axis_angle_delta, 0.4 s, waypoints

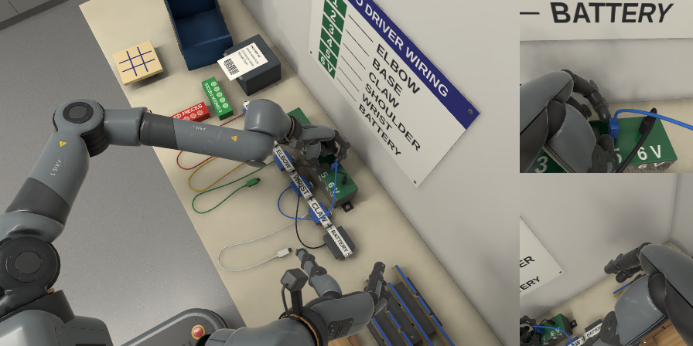R 524 -4 325, 35 65 -68, 74 -64 -23, 96, tips 17 -13 122, 29 106 124, 6 107 125, -18 107 121. L 682 227 71, 6 -60 -80, -97 -21 9, 7, tips 17 -31 107, 25 -63 110, 6 -45 64, -14 -44 56. Camera 399 -62 949, 13 37 -92, 88 -47 -6

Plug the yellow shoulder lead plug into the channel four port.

right position: 0.0 0.0 0.0
left position: -2.5 5.0 5.1; rotation: 0.58 -0.55 -0.60 22.2; gripper: 0.7; thumb: 0.0 0.0 0.0; index: 0.0 0.0 0.0; middle: 0.0 0.1 0.8; ring: 0.0 0.2 0.7
